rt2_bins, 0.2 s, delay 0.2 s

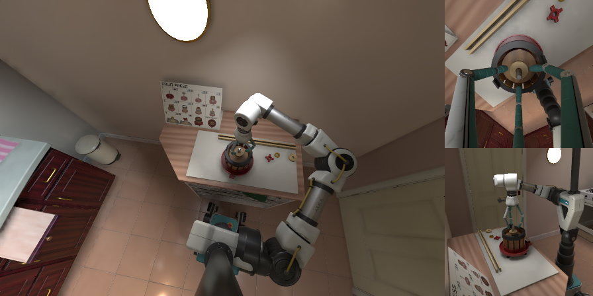R 475 22 212, 1 -1 -100, -87 -50 -1, 58, tips 0 -35 199, 31 18 199, -31 18 199. Base. Camera 104 13 945, 43 13 -90, 28 -96 0

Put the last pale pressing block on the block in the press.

0 140 95 124 128 130 130 156 128 128 128 128 128 128 128 128 128 128 128 128
